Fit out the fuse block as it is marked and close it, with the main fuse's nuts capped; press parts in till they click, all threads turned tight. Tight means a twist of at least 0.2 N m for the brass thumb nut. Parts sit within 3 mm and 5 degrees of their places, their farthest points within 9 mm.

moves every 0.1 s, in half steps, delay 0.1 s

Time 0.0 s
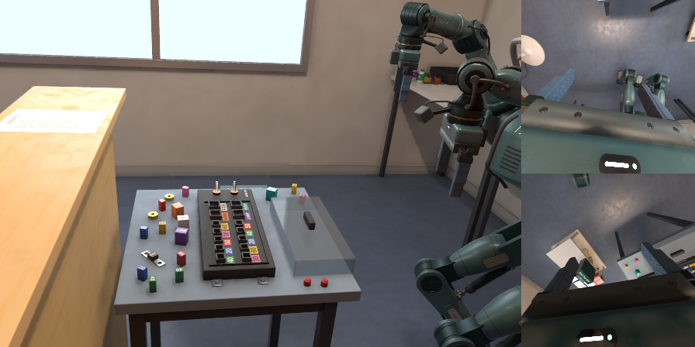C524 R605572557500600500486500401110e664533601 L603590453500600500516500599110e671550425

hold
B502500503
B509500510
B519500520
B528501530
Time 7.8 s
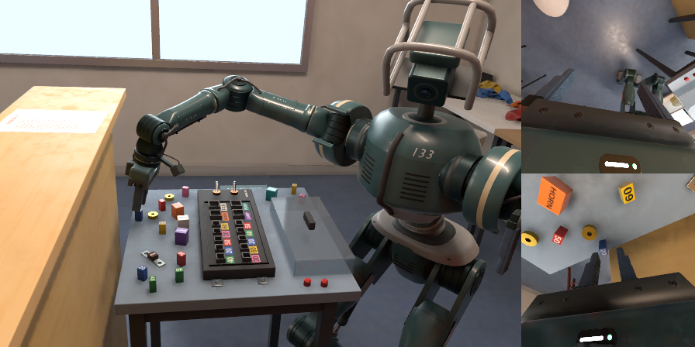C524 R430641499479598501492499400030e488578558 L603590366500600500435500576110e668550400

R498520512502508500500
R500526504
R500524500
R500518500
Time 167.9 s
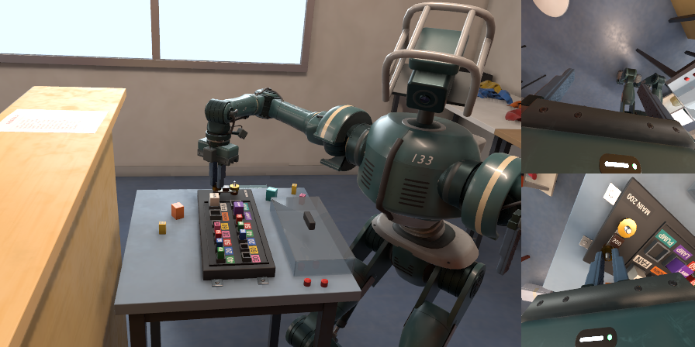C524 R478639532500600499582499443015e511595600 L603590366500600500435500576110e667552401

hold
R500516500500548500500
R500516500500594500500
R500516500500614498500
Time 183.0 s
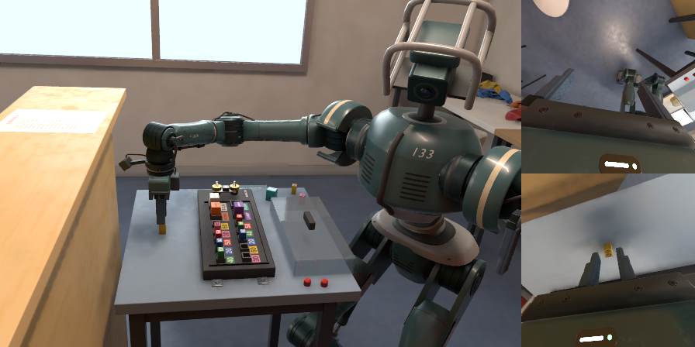C524 R448644487500600499489501599029e485603552 L603590366500600500435500576110e668550400

R502524500500502500500
R500514500
R500506500
hold
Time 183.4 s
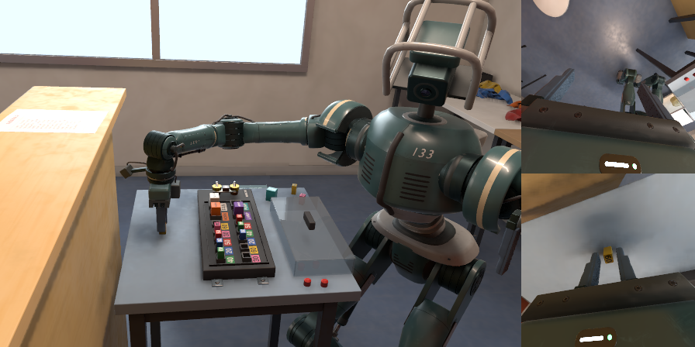C524 R448648487500600499490501600029e486605552 L603590366500600500435500576110e668550400

R500500500500500500471
hold
R500500500
hold
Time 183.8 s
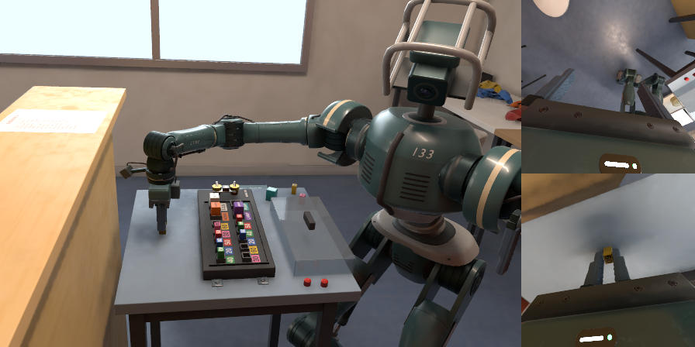C524 R448648487500600499490501600014e486606552 L603590366500600500435500576110e668550400

hold
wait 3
R500488500500494500500
R502476500500488500500
R506462498500476500500
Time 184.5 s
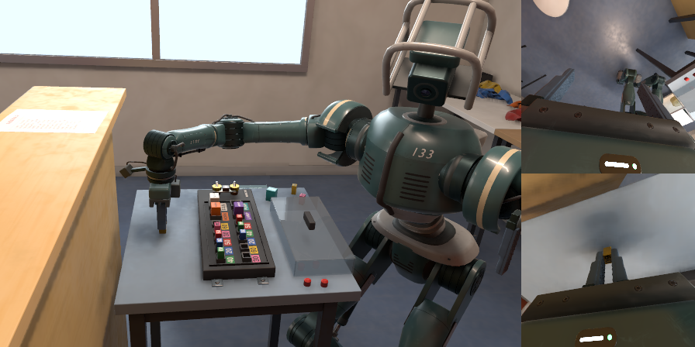C524 R448647487500600499488501599012e486605552 L603590366500600500435500576110e668550400

R512454494500466500500
R522452489500460500500
R533454483500460500500
R543462479500460500500
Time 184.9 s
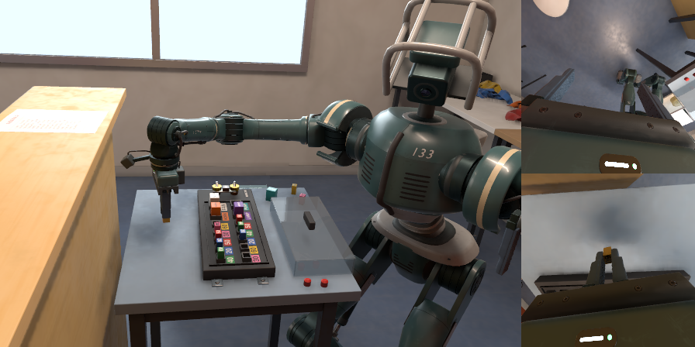C524 R452637485500600499464501593012e485602551 L603590366500600500435500576110e668550400

R547468477500460500500e498478496
R551476477500460498500e498470498
R553480476500462498500e498470498
R555486476500460500500e498476494
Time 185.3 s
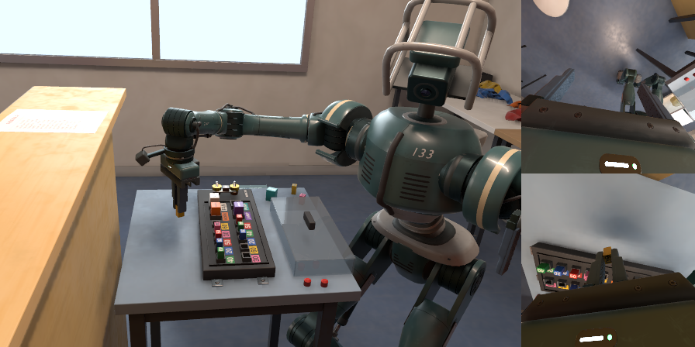C524 R461631481500600499441501581012e485598550 L603590366500600500435500576110e668550400

R555488474500460500500e500486488
R555492474500460498500e499494482
R557494474500460500500e499496480
R557494474500460500500e500484486
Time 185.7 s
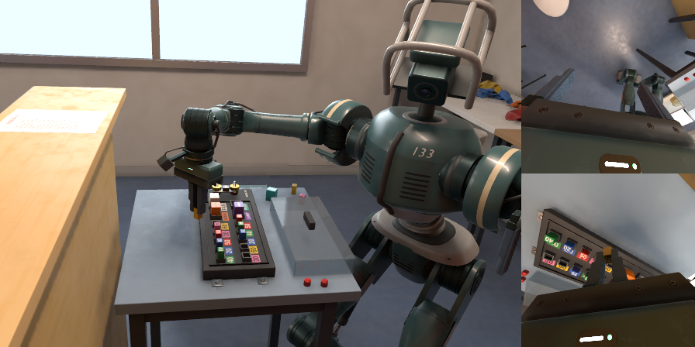C524 R474629475500600499418501557012e484594548 L603590366500600500435500576110e668550400

R557496474500462500500e501480482 Le500500500
R555498474500462500500e499490478
R557498474500460500500e499496476
R555504474500460498500e501498472
